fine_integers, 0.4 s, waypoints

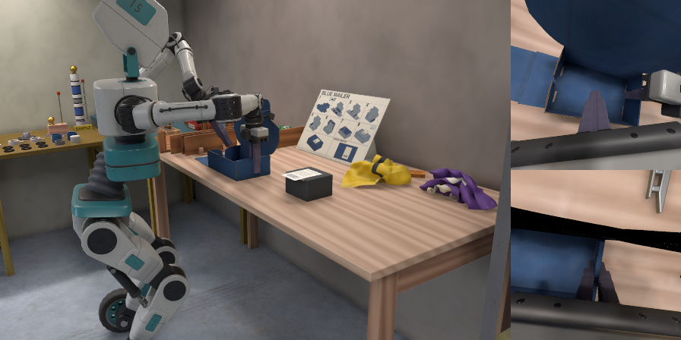R 480 -150 31, 1 -1 -100, 23 -97 1, 8. L 409 -23 115, 48 -7 -87, 52 -78 35, 0. Base. Camera -41 -1755 536, 30 91 -29, 95 -31 -2
48009,-14983,3102,31094,3592,137,845,40946,-2255,11459,26871,9082,6550,0,0,0,0

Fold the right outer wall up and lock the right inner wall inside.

48090,-15139,2359,30829,3466,77,784,40909,-7114,11320,27156,773,9146,0,3,-8,-4
